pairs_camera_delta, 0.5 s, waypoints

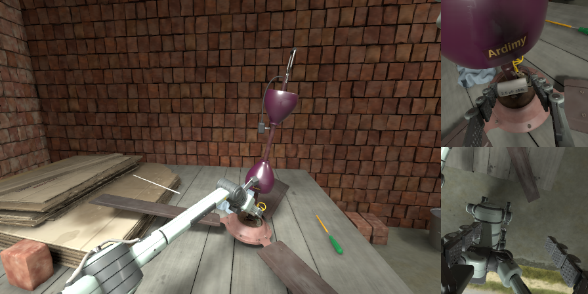R 250 -95 148, 0 98 22, 99 3 -12, 116. L 118 243 772, 38 49 79, 78 29 -56, 64. Camera 554, 0 -98 -22

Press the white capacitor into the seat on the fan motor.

R: position x=+0 y=+0 z=+0 | L: position x=-1 y=+7 z=+2 grip=-10
